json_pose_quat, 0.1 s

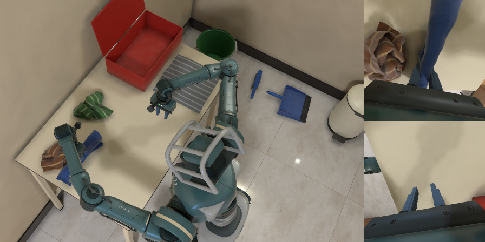R 366 -252 89, -2 9 -100, 100 2 -2, 32. L 572 117 73, -17 -1 -99, -99 1 17, 19. Base. Camera -71 557 1758, 18 -44 -88, -87 -50 7
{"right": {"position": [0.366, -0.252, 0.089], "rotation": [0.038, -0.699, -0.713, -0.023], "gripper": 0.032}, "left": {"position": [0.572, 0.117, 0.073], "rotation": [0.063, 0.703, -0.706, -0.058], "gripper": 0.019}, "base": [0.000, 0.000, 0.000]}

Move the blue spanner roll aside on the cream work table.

{"right": {"position": [0.366, -0.253, 0.089]}, "left": {"position": [0.566, 0.117, 0.067], "rotation": [0.083, 0.701, -0.704, -0.079], "gripper": 0.010}}
